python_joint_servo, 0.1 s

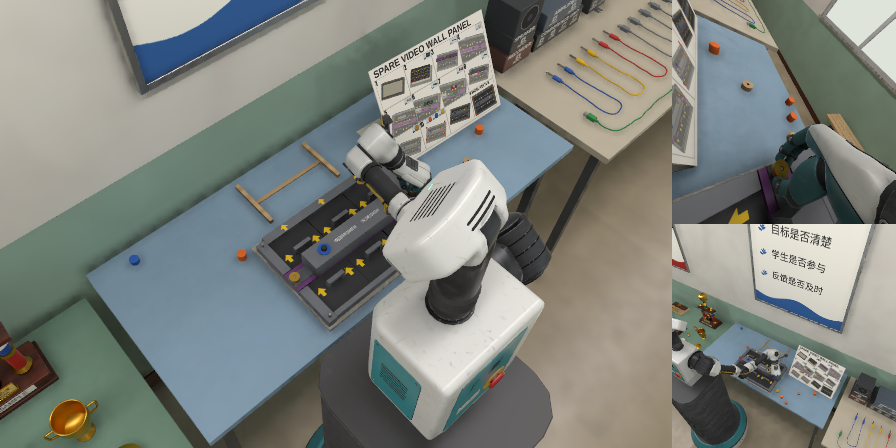R joints 33 14 50 -18 -107 125, 433 -452 53, 0 0 -100, -73 -68 1, 18, tips 14 30 124, 23 63 125, 6 62 125, -10 41 57, -21 40 52. Torso joints 437. Base. Camera -202 369 1367, 43 -37 -82, -66 -75 -1
arm.servo_j([0.580, 0.245, 0.881, -0.317, -1.872, 2.185])
arm.gripper.move(0.018)
arm.move_thumb(0.014, 0.030, 0.124)
arm.move_index(0.023, 0.063, 0.125)
arm.move_middle(0.006, 0.062, 0.125)
arm.move_ring(-0.010, 0.041, 0.057)
arm.move_little(-0.021, 0.040, 0.052)
torso.move(0.437)
base.move(0.000, 0.000, 0.000)

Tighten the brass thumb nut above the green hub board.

arm.servo_j([0.498, 0.244, 1.007, -0.364, -1.818, 2.010])
arm.gripper.move(0.004)
arm.move_thumb(0.014, 0.033, 0.123)
arm.move_index(0.023, 0.062, 0.125)
arm.move_middle(0.006, 0.061, 0.124)
arm.move_ring(-0.010, 0.041, 0.058)
arm.move_little(-0.021, 0.041, 0.052)
